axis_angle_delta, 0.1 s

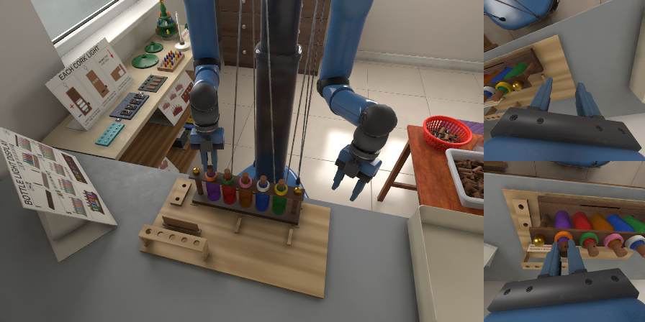R 390 -110 180, 25 7 -97, -26 96 0, 18. L 397 289 198, 18 -9 -98, 48 88 0, 46. Base. Camera 936 157 855, -65 -20 -74, -26 96 -3

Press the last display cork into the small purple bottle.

right position: 0.0 0.0 -1.1; rotation: 0.25 -0.96 0.11 0.1; gripper: 0.0
left position: 0.0 0.0 0.0
base: 0.0 0.0 0.0
